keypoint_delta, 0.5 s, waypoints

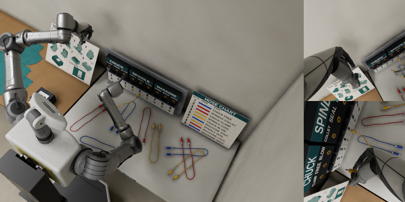R -143 1502 1078, -52 39 76, 48 87 -12, 1, tips 18 37 122, 19 61 123, 7 48 67, -11 47 60. L -275 1189 1152, 0 100 0, -52 0 -85, 11, tips 16 -31 122, 18 -70 124, 7 -47 80, -10 -44 72. Base. Camera 1715, 7 84 54, 100 -8 0

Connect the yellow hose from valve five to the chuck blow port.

R515513532561500531554493527t501513495i502488493m500500500r500499500 L500500500503500504498500497t500500500i500500500m500500500r500501499 B500500500
